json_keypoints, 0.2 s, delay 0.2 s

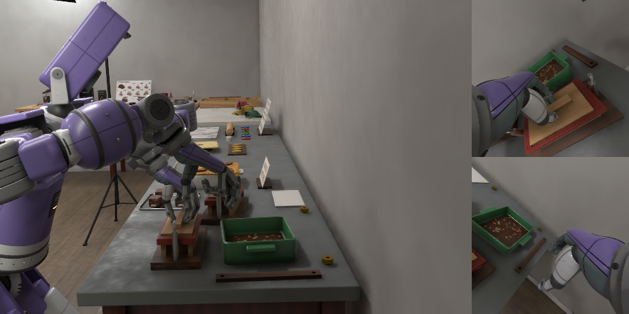R 483 -294 196, 0 0 -100, 98 19 0, 70, tips 15 6 124, 23 89 126, 6 92 125, -10 40 66. L 395 -76 91, -2 -1 -100, -100 2 2, 17, tips 15 -29 124, 23 -61 125, 6 -61 125, -10 -43 55. Base. Camera 550 -1250 490, -1 98 -20, 100 0 -3
{"right": {"points": [483.7, -294.7, 315.8, 439.1, -303.1, 195.9, 527.1, -285.7, 195.6], "thumb": [14.9, 6.0, 124.5], "index": [23.3, 89.5, 125.7], "middle": [6.3, 91.9, 125.4], "ring": [-9.9, 40.0, 65.8]}, "left": {"points": [397.8, -74.7, 210.6, 376.6, -76.0, 91.0, 413.7, -76.7, 90.2], "thumb": [14.5, -29.2, 124.4], "index": [23.1, -61.3, 125.0], "middle": [6.3, -61.2, 125.0], "ring": [-9.9, -43.3, 55.4]}, "base": [0.0, 0.0, 0.000]}

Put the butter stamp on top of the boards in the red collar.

{"right": {"points": [501.6, -305.3, 287.2, 461.9, -294.1, 167.5, 540.1, -316.3, 167.0], "thumb": [15.0, 9.6, 124.6], "index": [23.3, 88.9, 125.7], "middle": [6.3, 88.2, 124.9], "ring": [-9.9, 40.4, 65.5]}, "left": {"points": [405.6, -41.5, 251.3, 378.7, -41.2, 131.8, 427.1, -44.7, 130.8], "thumb": [14.5, -23.9, 124.4], "index": [23.1, -67.0, 125.1], "middle": [6.3, -67.9, 125.0], "ring": [-9.9, -42.2, 60.6]}, "base": [-0.1, 0.2, 0.000]}
